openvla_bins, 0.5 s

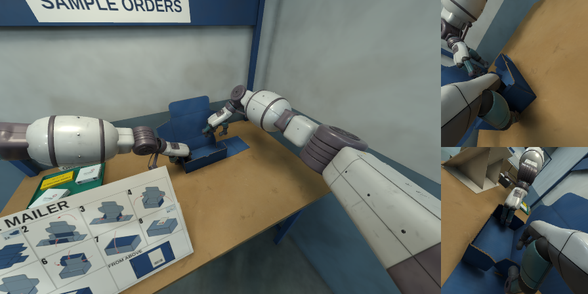R -32 -61 817, -15 67 73, -93 15 -33, 27, tips 24 26 133, 25 91 135, 9 55 93. L -202 76 751, -16 52 84, -88 30 -36, 3, tips 22 -51 152, 30 -75 153, 7 -75 154. Base. Head 3 40. Camera 567, 0 -77 -64

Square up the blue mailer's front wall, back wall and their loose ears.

154 141 153 141 126 132 58 128 128 128 128 128 128 128 128 128 128 128 128 128 128 128 0 128 127 127 128 129 127 128 129 127 128 128 128 128 128
